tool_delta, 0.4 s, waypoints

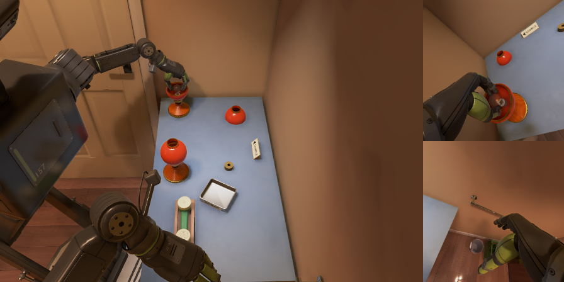R -45 665 240, 0 100 0, 96 0 -29, 96, tips 15 -12 123, 21 106 124, 4 106 125, -13 107 122, -28 104 102. L -143 916 1112, -1 100 1, -99 -1 -15, 28, tips 15 -26 124, 24 -68 125, 6 -69 124, -10 -42 56, -22 -41 51. Base. Camera 1054, 1 75 66, 100 -1 0

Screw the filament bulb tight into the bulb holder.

R501500500500500500500 L499500494500500486506t500504500i500496500m500496500r500501500l500500500 B500500500
